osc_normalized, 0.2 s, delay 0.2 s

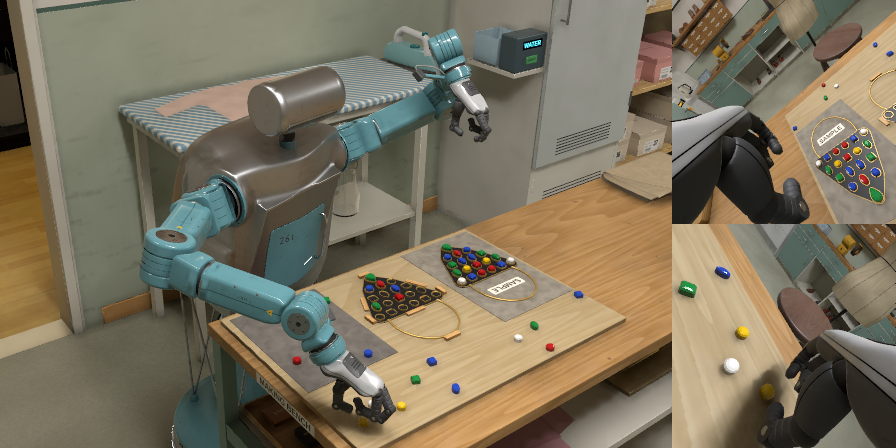R 656 -393 852, 0 0 -100, 98 19 0, 21, tips 17 21 107, 17 72 107, 6 43 74. L 451 292 1115, 0 -1 -100, -98 19 0, 21, tips 16 -22 107, 17 -72 108, 6 -44 74. Base. Camera 1322 -1333 1842, -54 70 -46, 79 62 1

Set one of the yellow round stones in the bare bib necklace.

[-0.003, 0.030, -0.082, 0.000, 0.001, 0.041, 0.69, 0.000, 0.024, 0.001, 0.009, -0.031, 0.007, 0.000, 0.000, 0.000, 0.000, 0.000, 0.000, 0.000, 0.000, 0.000, 0.56, 0.000, 0.000, 0.000, 0.000, 0.000, 0.000, 0.000, 0.000, 0.000, 0.000, 0.000, 0.000]
